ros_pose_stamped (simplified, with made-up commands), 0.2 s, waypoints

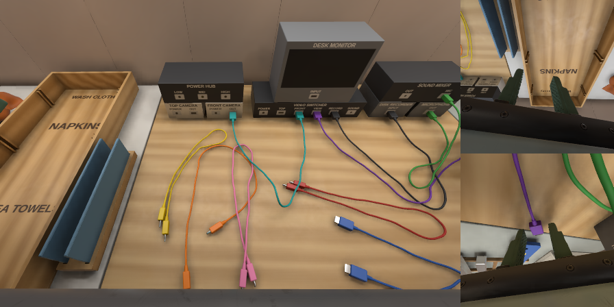R 565 -684 26, 28 -41 -87, 81 58 -1, 37. L 461 389 235, 26 -7 -96, 26 97 0, 45. Base. Head 0 53. Camera 211 0 429, 60 0 -80, 0 -100 0
right_pose: {position: {x: 0.5652, y: -0.6838, z: 0.0256}, orientation: {x: 0.441, y: 0.859, z: -0.122, w: 0.228}}
right_gripper: {position: 0.0368}
left_pose: {position: {x: 0.4606, y: 0.3891, z: 0.2354}, orientation: {x: 0.131, y: 0.982, z: -0.015, w: 0.133}}
left_gripper: {position: 0.0453}
base: {forward: 0.0000, left: 0.0000, turn_left: 0.000}
head: {pan: 0.001, tilt: 0.924}

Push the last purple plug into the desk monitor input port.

right_pose: {position: {x: 0.5652, y: -0.6838, z: 0.0156}, orientation: {x: 0.441, y: 0.859, z: -0.121, w: 0.228}}
left_pose: {position: {x: 0.4606, y: 0.3892, z: 0.2354}, orientation: {x: 0.131, y: 0.982, z: -0.015, w: 0.133}}
base: {forward: 0.0002, left: 0.0000, turn_left: 0.000}
head: {pan: 0.001, tilt: 0.922}
